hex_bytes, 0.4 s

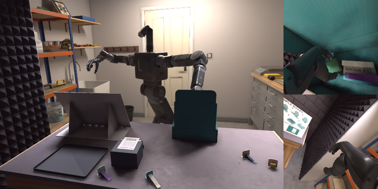R -455 210 1772, -25 91 -34, -53 -42 -74, 57, tips 15 10 124, 24 83 126, 7 83 125, -10 40 67, -21 39 59. L 319 481 1022, 1 100 -1, -25 1 97, 45, tips 14 -13 124, 24 -73 125, 7 -73 125, -10 -43 56, -22 -41 51. Base. Camera 1414, -1 24 97, 100 4 0

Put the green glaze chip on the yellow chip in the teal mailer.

7FA7FC7FF8008008006688008008008008008008008008008008008008008008008028047FC8008008007F17EF8E681781677E817809794817800800800800800800800800800
